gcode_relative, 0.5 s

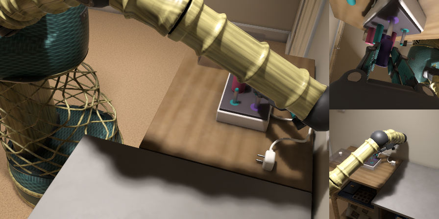R 806 -312 148, -36 83 -43, -92 -39 0, 30. Camera 685 -1052 700, -13 72 -68, 98 20 2

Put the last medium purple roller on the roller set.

G91 G1 X0.1 Y2.0 Z-6.2 A0.5 B0.1 C0.3 S22.4
